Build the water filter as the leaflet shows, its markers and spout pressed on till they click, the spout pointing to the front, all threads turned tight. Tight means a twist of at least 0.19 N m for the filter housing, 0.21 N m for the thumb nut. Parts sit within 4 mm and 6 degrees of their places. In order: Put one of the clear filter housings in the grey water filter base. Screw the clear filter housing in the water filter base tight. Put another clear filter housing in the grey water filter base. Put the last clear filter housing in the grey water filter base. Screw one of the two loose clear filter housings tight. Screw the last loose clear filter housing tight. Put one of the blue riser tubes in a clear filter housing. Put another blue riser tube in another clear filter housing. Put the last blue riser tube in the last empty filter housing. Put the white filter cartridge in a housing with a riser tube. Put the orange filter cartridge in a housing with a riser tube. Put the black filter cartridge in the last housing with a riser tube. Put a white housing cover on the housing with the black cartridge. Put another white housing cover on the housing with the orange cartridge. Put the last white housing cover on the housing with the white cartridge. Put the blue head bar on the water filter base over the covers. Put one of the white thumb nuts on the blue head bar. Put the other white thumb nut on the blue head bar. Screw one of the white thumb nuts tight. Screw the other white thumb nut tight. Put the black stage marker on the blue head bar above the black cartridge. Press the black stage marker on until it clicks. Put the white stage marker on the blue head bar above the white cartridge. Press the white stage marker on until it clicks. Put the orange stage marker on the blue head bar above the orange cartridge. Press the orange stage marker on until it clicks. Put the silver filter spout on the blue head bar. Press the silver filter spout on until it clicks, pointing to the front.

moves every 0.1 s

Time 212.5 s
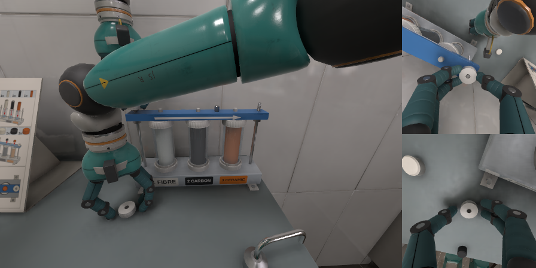C523 R461567305501600500590499544040t500471645i512528647m488529647e530489285 L462519335503600498411502455022t500520645i512480646m488481645e411467280

Rm500488500
Rt500502499i500497499m500498499
Rt500510496i500492497m500492497
Rt500519492i500485494m500486495
Rt500526489i500480492m500480493
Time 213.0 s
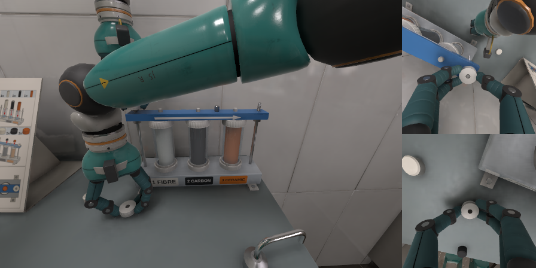C523 R461567305501600500590499544022t500480644i512519646m488520646e530489285 L462519335503600498411502455022t500520645i512480646m488481645e411467280

hold
Ri500481493m500481493
hold
hold
R500489500
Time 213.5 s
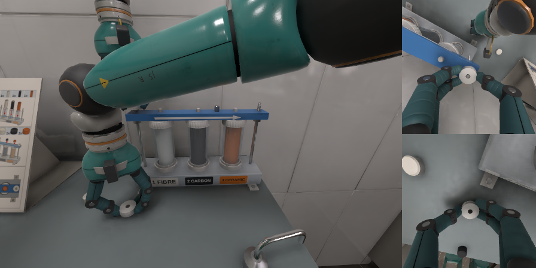C523 R461567305501600500590499544021t500481644i512519646m488520646e530489285 L462519335503600498411502455022t500520645i512480646m488481645e411467280

R500476500
R500460500
R500449499
R499441500499500500500
R499439500
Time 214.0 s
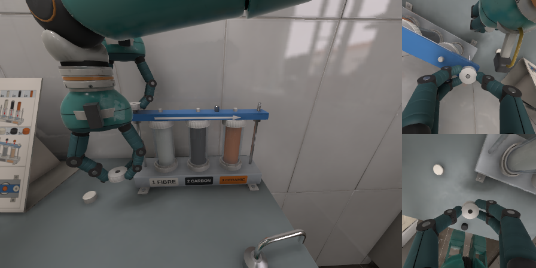C523 R461541305501600500590499544021t500481644i512519646m488520646e533476288 L461519335503600498411502455022t500520645i512480646m488481645e411467280

R500439500
R503439499500499500500
R509440498500496500500
R517444497500494500500
R528453494499490500500
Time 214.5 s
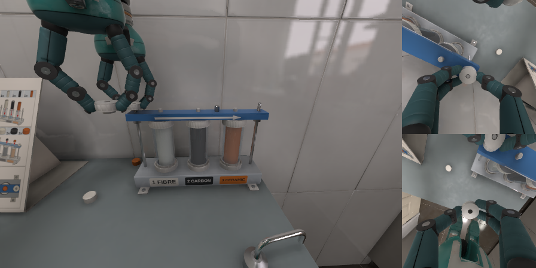C523 R466510305500600500587500550021t500481644i512519646m488520646e538458288 L462519335503600498411502455022t500520645i512480646m488481645e411467280

R539463491499486500500
R549479489499483499500
R556490489500480499500
R561497494500476500500
R561501502499472500500
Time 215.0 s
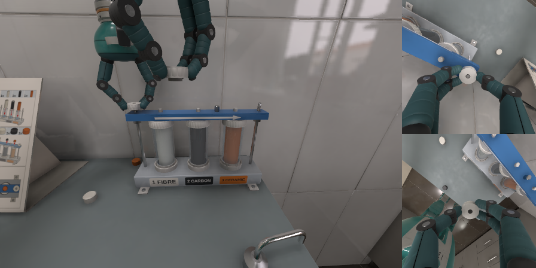C523 R495501300500600500562500578021t500481644i512519646m488520646e565454291 L462519335503600498411502455022t500520645i512480646m488481645e411467281

R556505516499468499500
R549507529499466499500
R541508541500464500500
R535510548500463500500
R535511551500462499500
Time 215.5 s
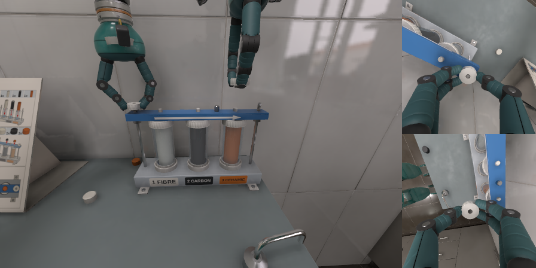C523 R518505320501600498501502600021t500481644i512519646m488520646e584460288 L461519335503600498411502455022t500520645i512480646m488481645e411467281

R536512549500462500500
R537512543501461500500 Lt500483494i500515495m500512497
R538513537501463500500
R530510528501470500500
R521507519501480500500
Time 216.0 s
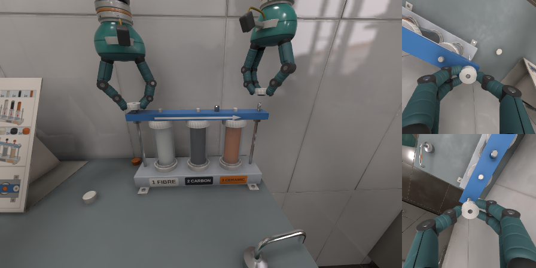C523 R536511340500600498443502582021t500481644i512519646m488520646e588464287 L461519335503600498411502455022t500520645i512480646m488481646e411467280

R510503509501490499500
hold
hold
R499499500
hold
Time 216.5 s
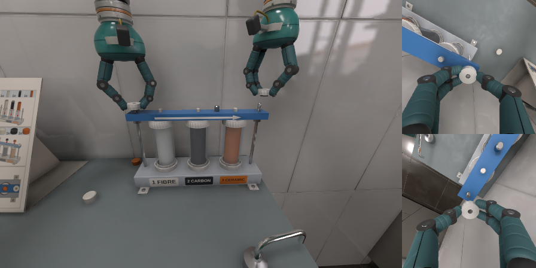C523 R538512341501600498439502579021t500481644i512519646m488520646e588465287 L462519335503600498411502455022t500520645i512480646m488481646e411467281

R498501498
R496502497500500501500
R496502496
R496501496501500501500
R496502496
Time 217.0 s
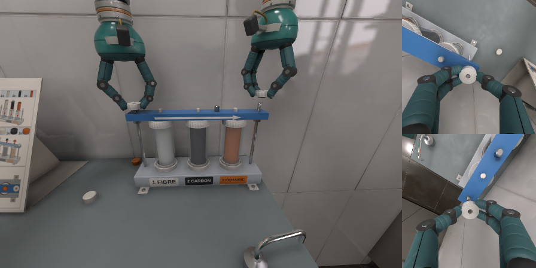C523 R536513339500600499439500579021t500481644i512519646m488520646e589465287 L462519335503600498411502455022t500520645i512480646m488481646e411467281

R497503496500500501500
R497504497
R497504497
R497504497501500501500
R498504498
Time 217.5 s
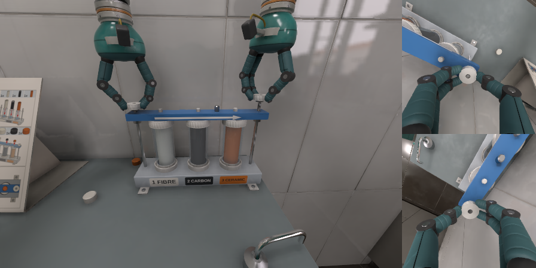C523 R535515338499600500439499579021t500481644i512519646m488520646e590466287 L462519335503600498411502455022t500520645i512480646m488481646e411467280

R499504500
R500505501
R500505500
R500500500 L500500500
hold
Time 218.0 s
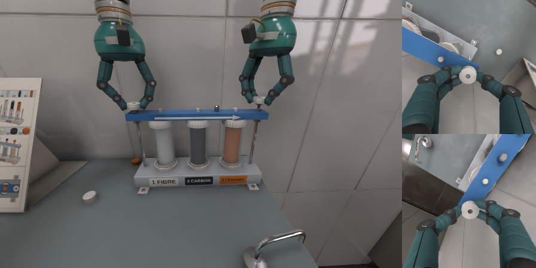C523 R535516338499600500439499579021t500481644i512519646m488520646e590467287 L461519335503600498411502455022t500520645i512480646m488481646e411467280

hold
hold
hold
hold
R502495501
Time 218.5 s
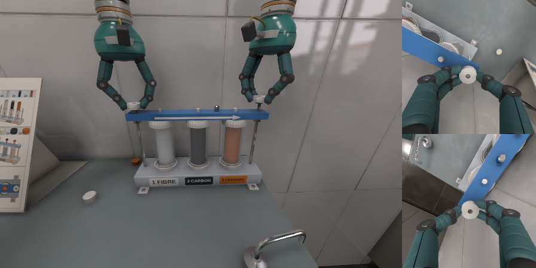C523 R535515338499600500438499579021t500481644i512519646m488520646e590467287 L461519335503600498411502455022t500520645i512480646m488481646e411467280

R504491503
R508492505
R509496506
R507498504
hold
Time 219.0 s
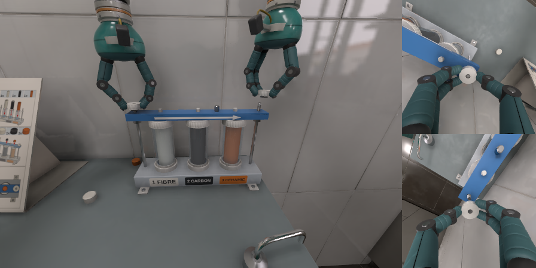C523 R538512340498600500439499579021t500481644i512519646m488520646e591465286 L461519335503600498411502455022t500520645i512480646m488481646e411467280

hold
hold
R499501500
R497502499
R496503497
